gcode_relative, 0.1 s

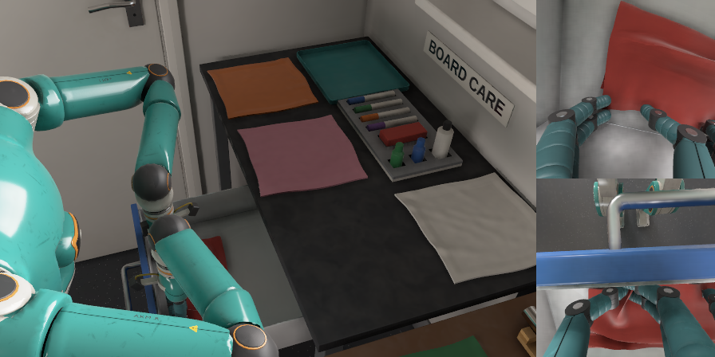R 321 -55 702, -6 1 -100, -1 100 1, 0, tips 0 -5 143, 12 -1 142, -12 9 146. L 328 87 708, 2 4 -100, 18 -98 -3, 40, tips 0 29 146, 12 -28 147, -12 -28 147. Base. Camera 323 -682 1622, 21 70 -68, 95 -30 -1

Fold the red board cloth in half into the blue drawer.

T2 G91 G1 X0.9 Y-0.3 Z-1.0
